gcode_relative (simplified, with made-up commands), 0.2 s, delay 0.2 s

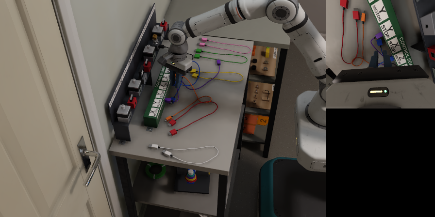R 652 1 75, 8 15 -98, 88 -47 0, 14. Base. Camera 438 1260 1314, 14 -66 -73, -99 -15 -6

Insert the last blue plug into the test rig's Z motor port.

G91 G1 X-0.2 Y0.1 Z0.1 A0.0 B0.0 C0.3 S14.0
